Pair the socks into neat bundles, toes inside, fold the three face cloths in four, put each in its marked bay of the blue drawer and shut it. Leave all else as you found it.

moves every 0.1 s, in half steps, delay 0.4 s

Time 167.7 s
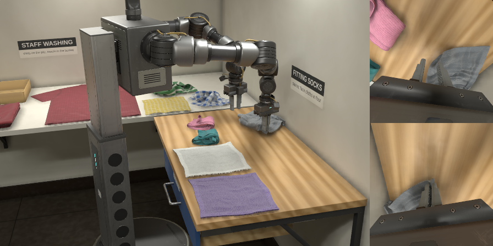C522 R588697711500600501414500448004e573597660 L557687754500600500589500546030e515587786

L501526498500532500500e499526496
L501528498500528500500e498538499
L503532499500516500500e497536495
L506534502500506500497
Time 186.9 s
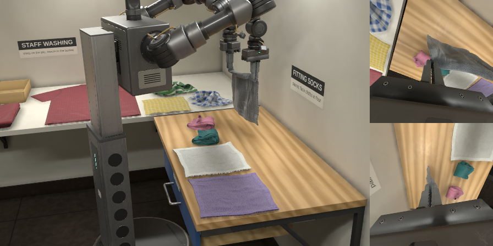C522 R572633705500600501410500456004e565545646 L549633751500600500544500410004e504546790

R459514484500506500500 L454514481500506500500
R463520486499506502500 L457520484499506502500
R470530488499508502500 L464530486499508502500
R479538493500508500500 L474538489500508500500
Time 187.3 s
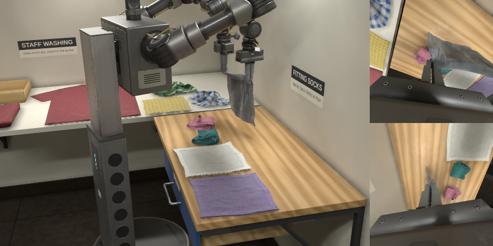C522 R564634702500600501409500459004e565545643 L540634748500600500541500409004e502546793

R490546497500506500500e509520511 L487546496
R500548500e510526514 L500548500500502500500
R511548504 L511548506
R518546508 L518546508
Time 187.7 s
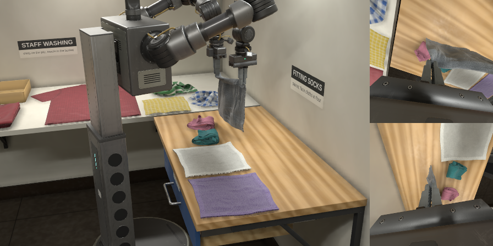C522 R558640700500600501407500463004e566549642 L533640745500600500537500407004e503549795

R528540511 L528540511
R533534515 L533534515
R535532516 L537532516
R537530516 L537530516
